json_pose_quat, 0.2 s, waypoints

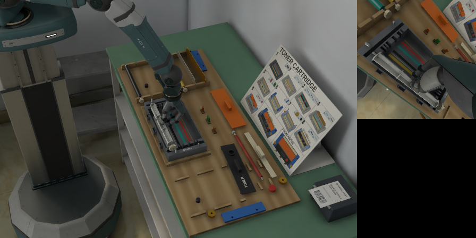R 375 432 80, 0 -58 -81, 3 81 -58, 0, tips 15 41 123, 24 52 125, 6 52 124. Base. Camera 1597 23 1386, -66 25 -71, 36 93 0
{"arm": {"position": [0.375, 0.432, 0.080], "rotation": [0.003, 0.016, 0.952, -0.307], "gripper": 0.000, "thumb": [0.015, 0.041, 0.123], "index": [0.024, 0.052, 0.125], "middle": [0.006, 0.052, 0.124]}, "base": [0.000, 0.000, 0.000]}

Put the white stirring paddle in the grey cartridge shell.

{"arm": {"position": [0.375, 0.432, 0.069], "rotation": [0.005, 0.012, 0.952, -0.307], "thumb": [0.020, 0.078, 0.101], "index": [0.018, 0.031, 0.114], "middle": [0.005, 0.035, 0.113]}, "base": [-0.001, 0.000, 0.000]}
